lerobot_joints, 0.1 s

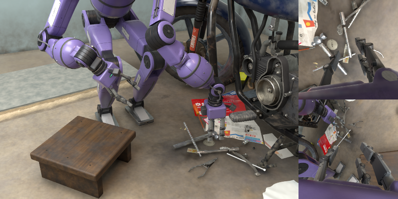R joints 20 25 3 129 -121 82 4, 393 -91 371, 9 67 -74, 26 -73 -63, 64. L joints 103 -11 131 85 131 45 -4, 479 289 132, -3 10 -99, 95 -29 -5, 54. Torso joints 74. Camera 1525 -490 998, -81 35 -48, 39 92 0
{"right_j1.pos": 20.0, "right_j2.pos": 24.9, "right_j3.pos": 3.4, "right_j4.pos": 128.7, "right_j5.pos": -121.4, "right_j6.pos": 81.8, "right_j7.pos": 4.5, "right_grip.pos": 50, "left_j1.pos": 102.8, "left_j2.pos": -10.8, "left_j3.pos": 131.2, "left_j4.pos": 84.6, "left_j5.pos": 130.7, "left_j6.pos": 44.7, "left_j7.pos": -3.7, "left_grip.pos": 42, "t1.pos": 74.5}

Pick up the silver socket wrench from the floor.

{"right_j1.pos": 20.0, "right_j2.pos": 24.9, "right_j3.pos": 3.4, "right_j4.pos": 128.7, "right_j5.pos": -121.4, "right_j6.pos": 81.8, "right_j7.pos": 4.5, "right_grip.pos": 50, "left_j1.pos": 102.5, "left_j2.pos": -10.6, "left_j3.pos": 131.2, "left_j4.pos": 84.0, "left_j5.pos": 130.6, "left_j6.pos": 44.5, "left_j7.pos": -3.5, "left_grip.pos": 25, "t1.pos": 74.4}
